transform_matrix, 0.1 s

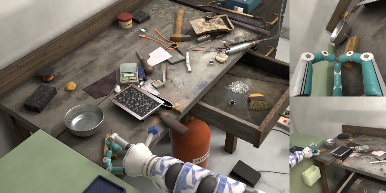R 965 -23 39, 99 -1 -17, -17 -5 -98, 10, tips 0 -14 130, 11 6 129, -11 6 129. Camera 412 464 837, 49 -58 -65, -79 -61 -5
matrix: 0.003 -0.172 0.985 0.965 -0.999 -0.045 -0.005 -0.023 0.045 -0.984 -0.172 0.039; gripper: 0.010; thumb: 0.000 -0.014 0.130; index: 0.011 0.006 0.129; middle: -0.011 0.006 0.129

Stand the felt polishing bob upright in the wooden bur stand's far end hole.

matrix: 0.003 -0.171 0.985 0.952 -0.999 -0.045 -0.005 -0.023 0.045 -0.984 -0.171 0.053; middle: -0.012 0.006 0.129
